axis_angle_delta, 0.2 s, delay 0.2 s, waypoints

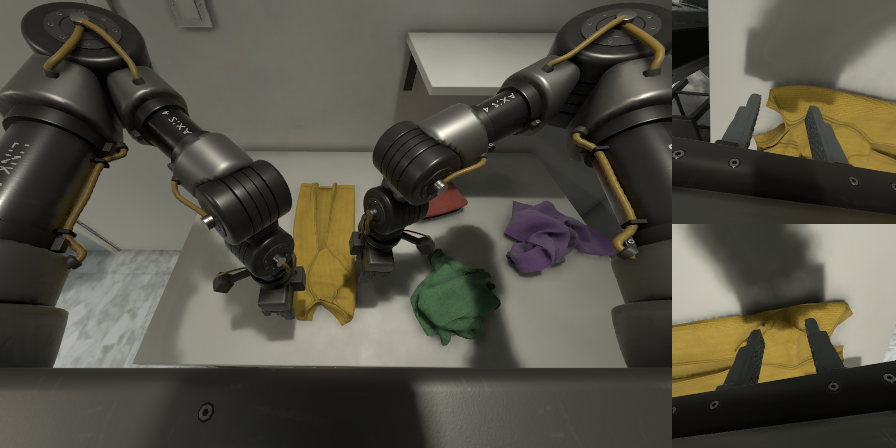R 354 -58 87, -1 15 -99, -100 -3 1, 45. L 285 95 72, -7 -6 -100, 100 3 -7, 48. Base. Head 0 54. Camera 123 0 573, 58 0 -81, 0 -100 0

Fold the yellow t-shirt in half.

right position: -6.2 0.6 -1.8; rotation: 0.19 0.98 -0.03 2.5
left position: 0.0 0.0 -0.5; rotation: 0.97 -0.23 -0.11 0.4; gripper: 4.5
base: 0.0 0.0 0.0
head: 0.0 -0.1
